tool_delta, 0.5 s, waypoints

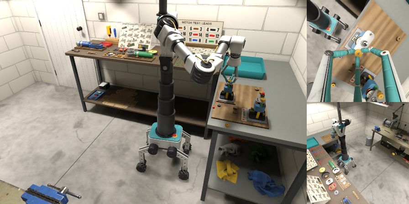R 509 646 1239, 9 97 24, 97 -3 -25, 20, tips 0 -15 198, 16 8 199, -14 6 198. Base. Camera 1658, -1 54 84, 100 2 0

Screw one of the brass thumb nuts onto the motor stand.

R502500501499501650485t500509498i485493494m510495497 B500500500
